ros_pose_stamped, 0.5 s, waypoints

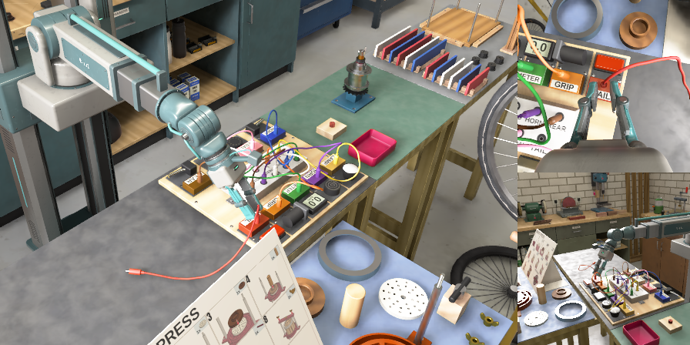R 756 -12 70, 58 15 -80, 26 -97 0, 20. Camera 1369 -743 960, -49 60 -63, 75 66 5
pose: {position: {x: 0.7555, y: -0.0122, z: 0.0704}, orientation: {x: -0.940, y: -0.126, z: -0.313, w: 0.040}}
gripper: {position: 0.0200}

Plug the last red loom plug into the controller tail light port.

pose: {position: {x: 0.7136, y: -0.0521, z: 0.1713}, orientation: {x: -0.965, y: -0.168, z: -0.201, w: 0.008}}
